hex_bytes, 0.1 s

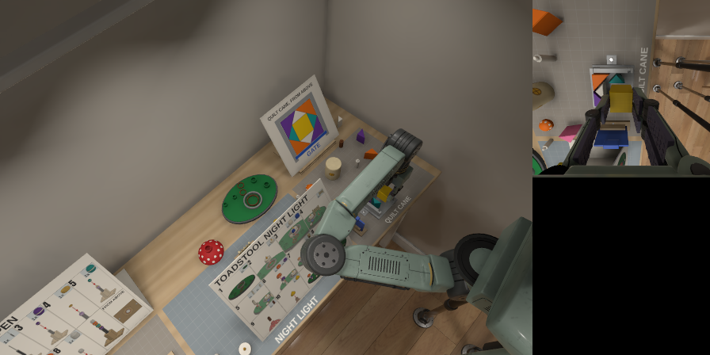R 280 1010 525, 1 100 0, 69 -1 -72, 34. Base. Camera 1119, -10 86 51, 99 11 0

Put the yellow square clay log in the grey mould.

800800800800800800C9F800800800
